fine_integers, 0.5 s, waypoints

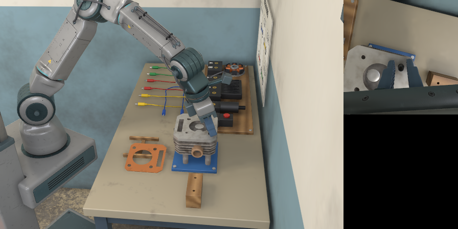R 228 -549 974, 22 -21 -95, -71 -71 -1, 20. Base. Camera -614 -989 1619, 70 48 -53, 55 -84 -3
22809,-54896,97405,27695,-11479,4348,2048,0,0,0

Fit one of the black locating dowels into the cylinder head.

22662,-54807,99316,28857,-11920,618,2048,-2,0,1
